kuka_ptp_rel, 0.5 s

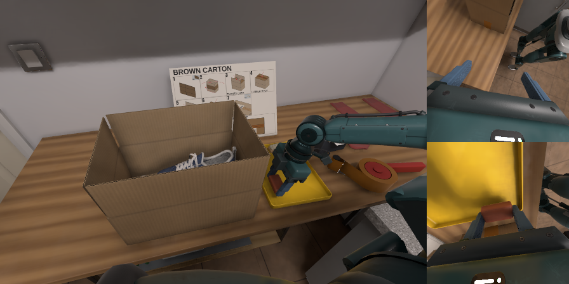R joints 82 82 -107 113 88 -58 -47, 364 -351 50, 6 21 -98, -97 23 -1, 59. L joints 85 82 -67 90 125 -100 -73, 400 393 315, 1 -58 -81, -100 0 -1, 110. Torso joints 481. Base. Head -23 42. Camera 107 -33 545, 68 -29 -67, -39 -92 0

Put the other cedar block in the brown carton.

R: PTP_REL {A1 10.78, A2 -0.01, A3 13.65, A4 -0.20, A5 11.14, A6 -21.91, A7 0.04}
R: GRIP(49.0)
L: PTP_REL {A1 0.00, A2 -0.07, A3 -0.01, A4 -0.06, A5 -0.03, A6 -0.01, A7 0.02}
